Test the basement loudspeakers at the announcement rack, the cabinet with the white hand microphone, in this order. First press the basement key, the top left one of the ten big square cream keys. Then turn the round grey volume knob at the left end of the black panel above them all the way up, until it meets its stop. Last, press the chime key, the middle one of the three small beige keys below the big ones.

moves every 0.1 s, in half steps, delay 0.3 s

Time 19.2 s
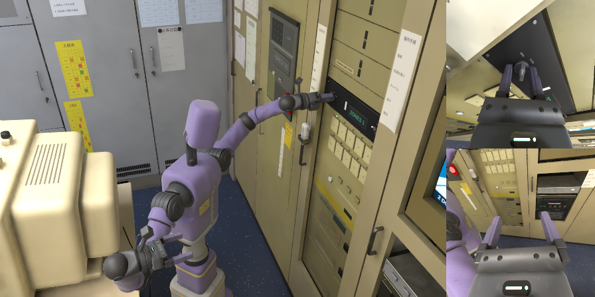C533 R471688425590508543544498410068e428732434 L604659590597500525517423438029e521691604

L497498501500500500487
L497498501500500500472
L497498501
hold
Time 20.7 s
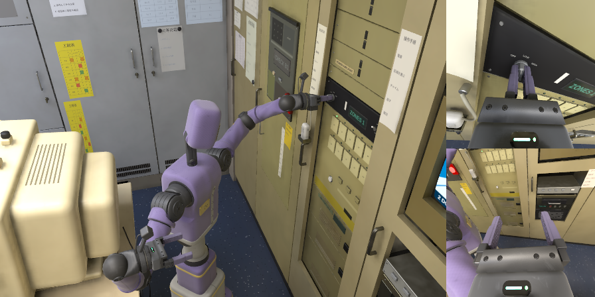C533 R471688425590507543544498410068e428732434 L604658590597500525525487404008e519689604

L496502505581500521500
L496502505570500517500
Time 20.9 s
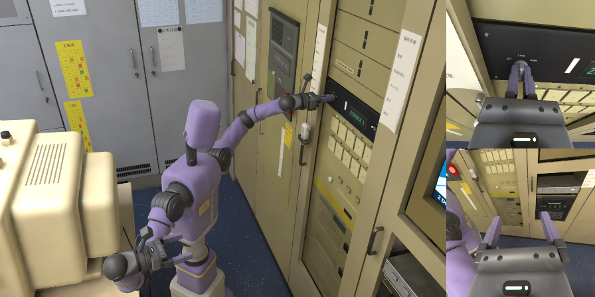C533 R471688425590507543544498410068e428732434 L604658590597500525524522406008e518688604

L496502505554500515500
L496502505529500507500
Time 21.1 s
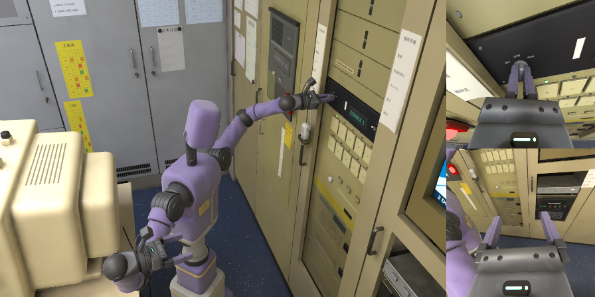C533 R471688425590507543544498410068e428732434 L604658590597500525521554418008e517686604

L496500507510500503500
hold
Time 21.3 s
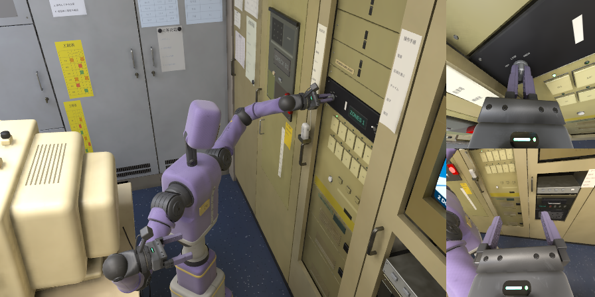C533 R471688425590507543544498410068e428732434 L604658590597500525517573434008e515684604

hold
L496500505502500501515
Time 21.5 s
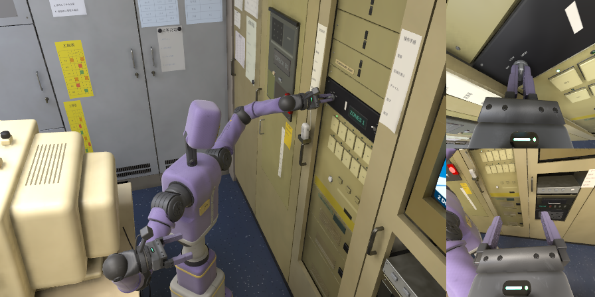C533 R471688425590507543544498410068e428732434 L604658590597500525516578439009e515684604

hold
hold
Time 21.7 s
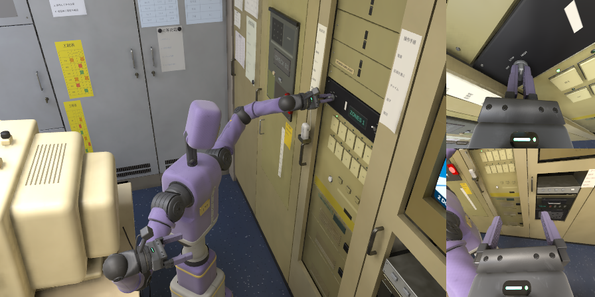C533 R471688425590507543544498410068e428732434 L604658590597500525515578440009e515684604

L496500505
L497500501502500501500
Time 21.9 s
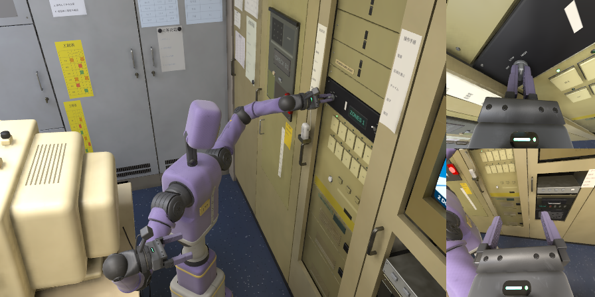C533 R471688425590507544544498410068e428732434 L604658590597500525516578440022e515684604

L487500496
L471502491
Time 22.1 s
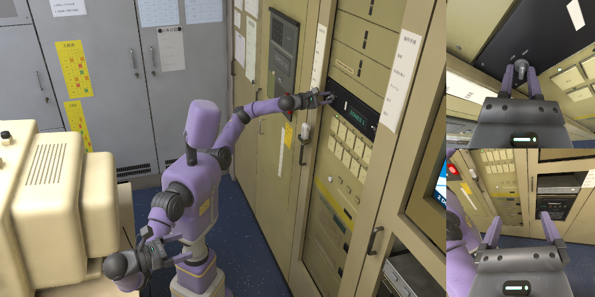C533 R471688425590507544544498410068e428732434 L604658591597500525515579440024e515684604

L453512481497500501500
L444530470492498504497
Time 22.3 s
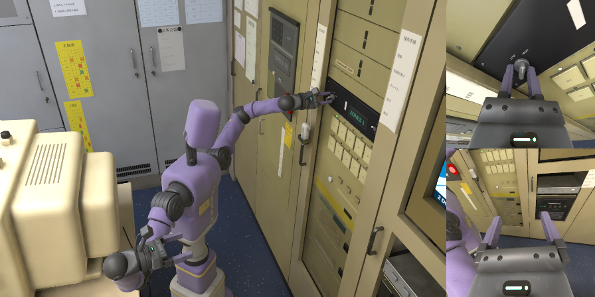C533 R471688425590508543544498410068e428731434 L603658590597500525515579441024e515684604

L453554456481498507500
L465574445471498512500
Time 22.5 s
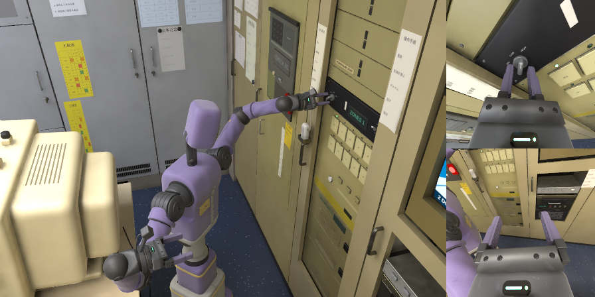C533 R471688425590508543544498410068e428731434 L599660588597501525515579440024e514687606

L478584441468496515493
L489586442468496515488
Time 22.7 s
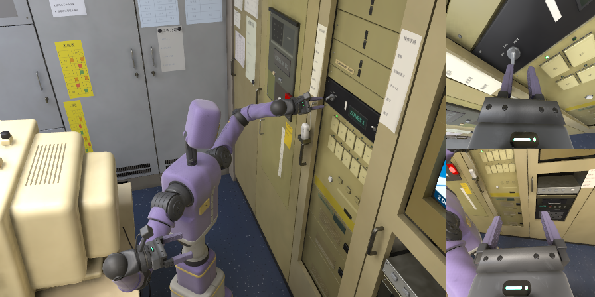C533 R471688425590507543544498410068e428731434 L593665583597504526514575435021e514689607

L494588444468498515500
L498590445468498515493
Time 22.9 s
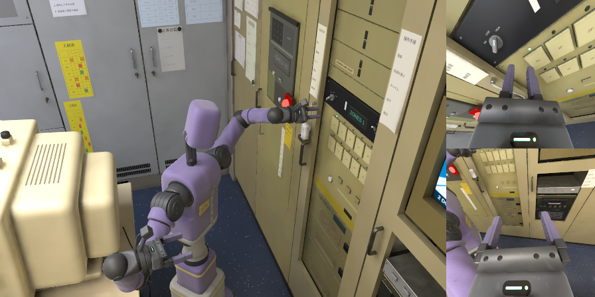C533 R471688425590508543544498410068e428731434 L591677574596514526511566425008e516690606

L504588445466496515500
L508588446468496515500
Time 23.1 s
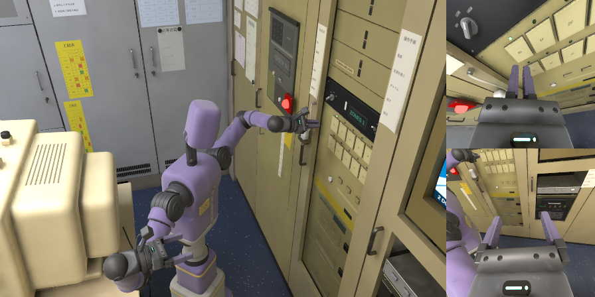C533 R471688425590508543544498410068e428731434 L591686568594522524508556418000e519690605

L511588445468498515500
L515586446467498513500
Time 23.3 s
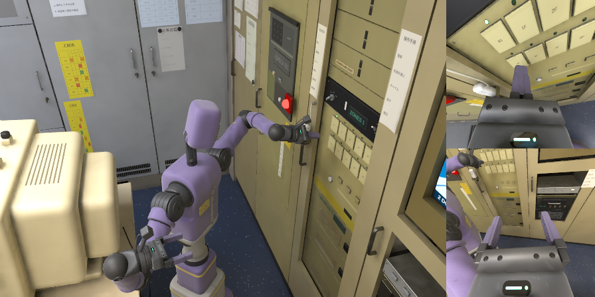C533 R471688425590508543544498410068e428731434 L591694563593528523507549413000e521687602

L520586448467498513500
L524586449468498515500
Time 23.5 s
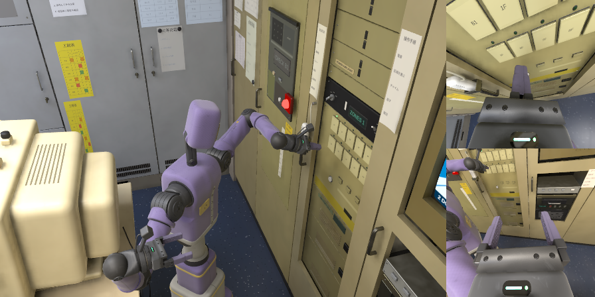C533 R471688425590507543544498410068e428732434 L593704557591536521506538408000e525684597

L530584451468498515500
L536582452469498513500
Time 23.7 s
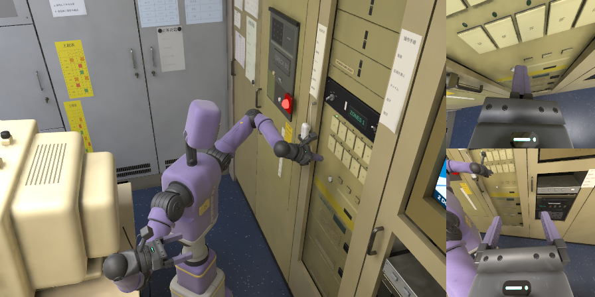C533 R471688425590507543544498410068e428732434 L596716549588544516506524403000e529683593

L546576460472498510500
L554568468479500508500
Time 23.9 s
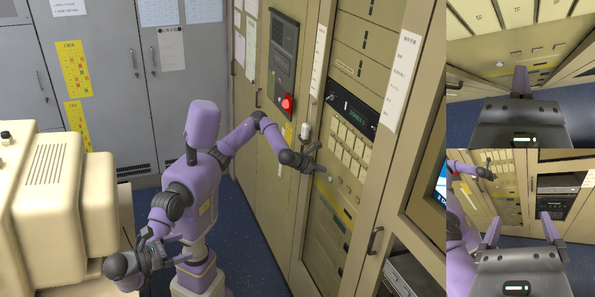C533 R471688425590508543544498410068e428732434 L599723545586549513506516401000e534683587

L555546484488502505500
L553524498
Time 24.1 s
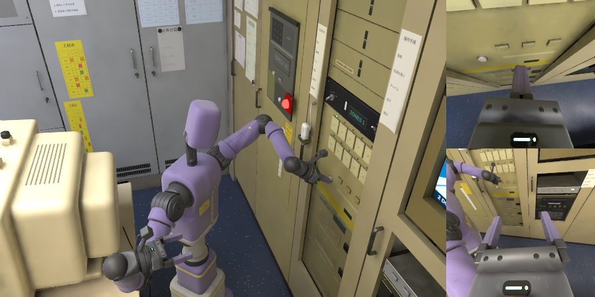C533 R471688425590508543544498410068e428732434 L604732540584554509507505400000e538685581

L542506505
L532498510
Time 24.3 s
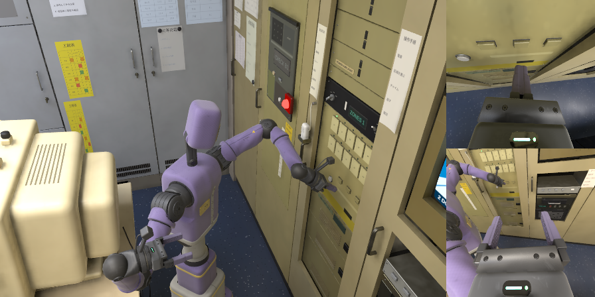C533 R471688425590508543544498410068e428732434 L610738538582556506507501400000e541687577

L524496510
L519496508
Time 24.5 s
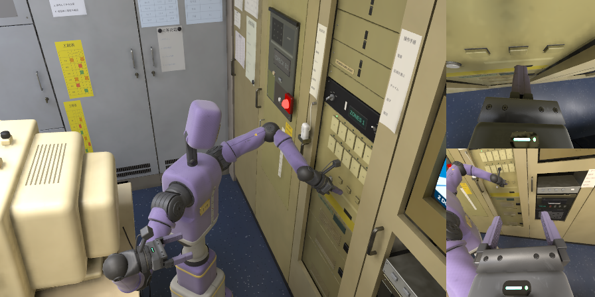C533 R471688425590508543544498410068e428732434 L615739538582556505506500400000e543689574

L511496505
hold
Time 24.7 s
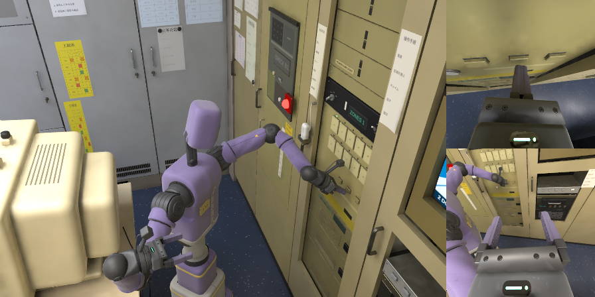C533 R471688425590507543544498410068e428732434 L618739539583556505506500400000e543689573

hold
hold
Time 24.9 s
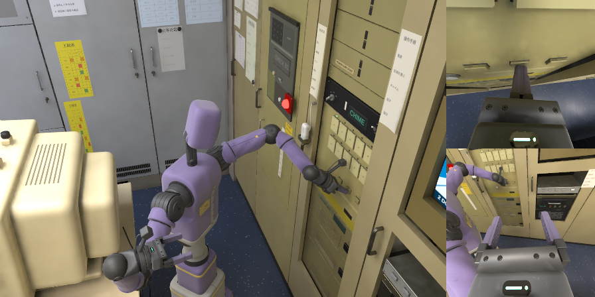C533 R470688425590507543544498410068e428732434 L619739539582556505506500400000e543689573

L478494497
L450492491501500498538
L427486486
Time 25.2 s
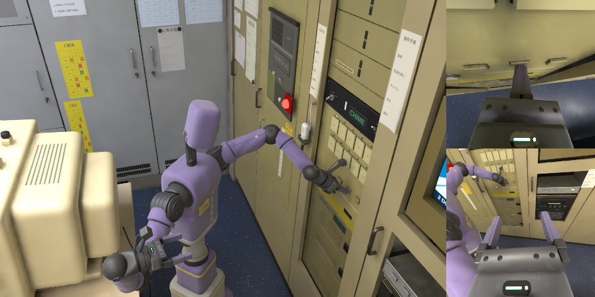C533 R471688425590507543544498410068e428731434 L619739539582556505506500400000e543689573

L411478483498500499540
L409472482500500500540
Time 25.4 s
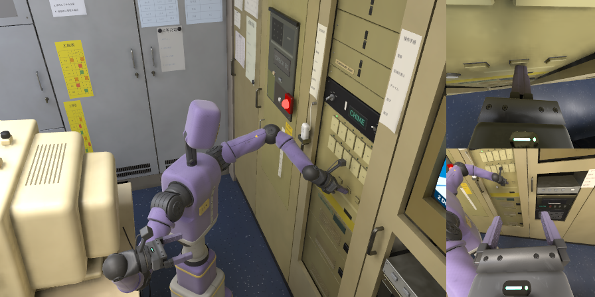C533 R471688425590508543544498410068e428731434 L616739538583556505506500400000e542688575

L417470483500500500540
L435472486500500500540
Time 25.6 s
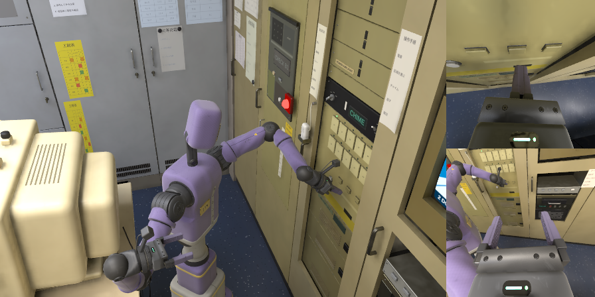C533 R471688425590508544544498410068e428732434 L607737536583556505506500400006e540686578

L454476492
L476486497
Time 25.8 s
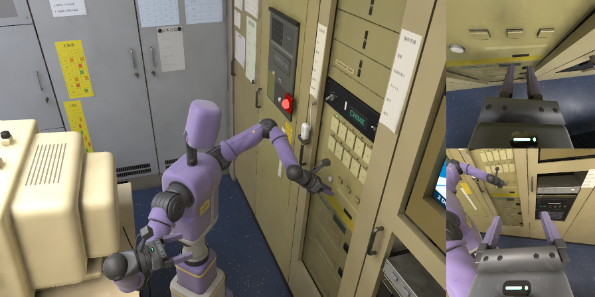C533 R471688425590507544544498410068e428732434 L595733533583556505506500400042e539684579

L491494501
hold
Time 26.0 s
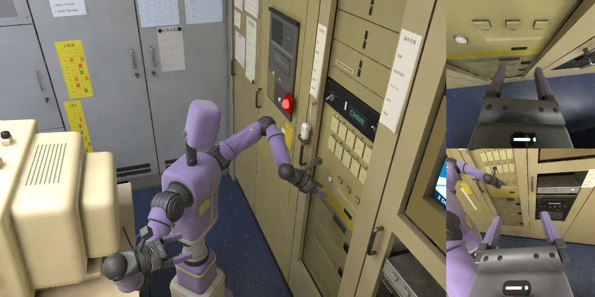C533 R471688425590507544544498410068e428732434 L591731532583556505506500400064e538682579

hold
hold
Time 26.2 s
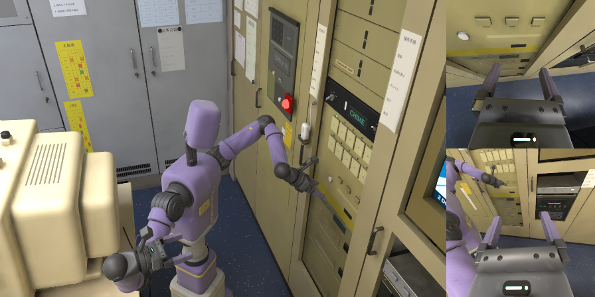C533 R471688425590507544544498410068e428732434 L589730531583556505506500400068e538682579

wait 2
R499498504
L501498504
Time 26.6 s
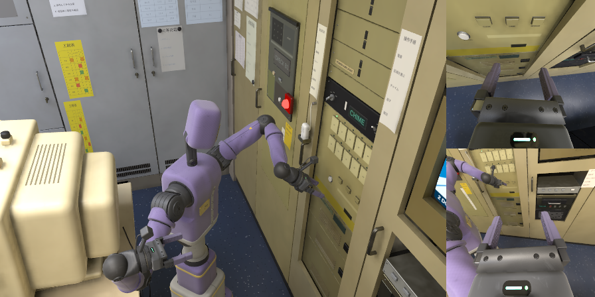C533 R471688425590507543544498410068e428732434 L589730531583556505506500400068e537682579

hold
hold
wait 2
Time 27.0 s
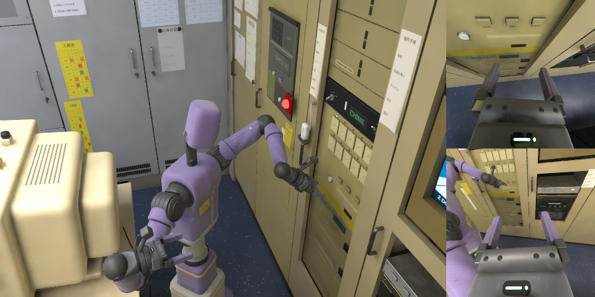C533 R471688425590507543544498410068e428731434 L590730531583556505506500400068e537682580

hold
hold
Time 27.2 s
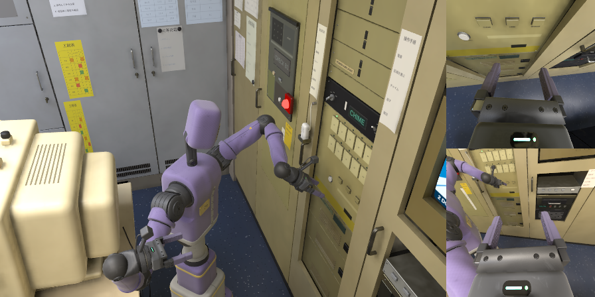C533 R471688425590507543544498410068e428731434 L590730531583556505506500400068e537682580

hold
hold
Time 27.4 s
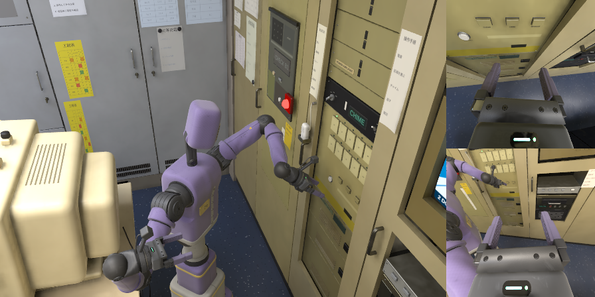C533 R471688425590507543544498410068e428731434 L590730531583556505506500400068e537682580

hold
hold
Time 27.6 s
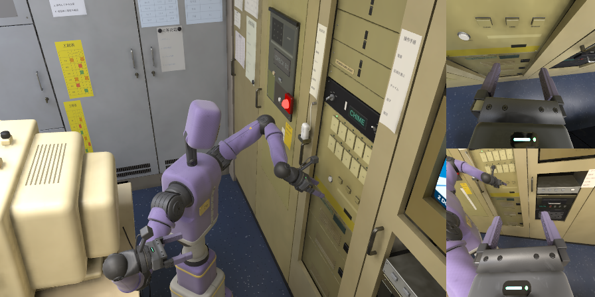C533 R471688425590507543544498410068e428731434 L590730531583556505506500400068e537682580

hold
hold
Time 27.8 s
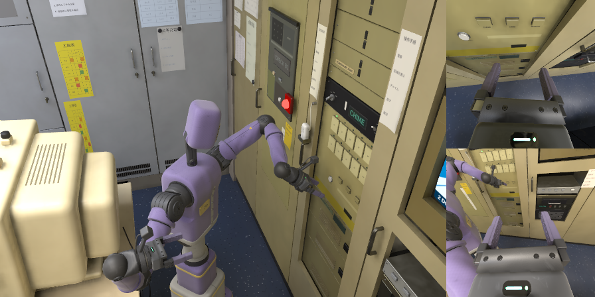C533 R471688425590507543544498410068e428731434 L590730531583556505506500400068e537682580

done
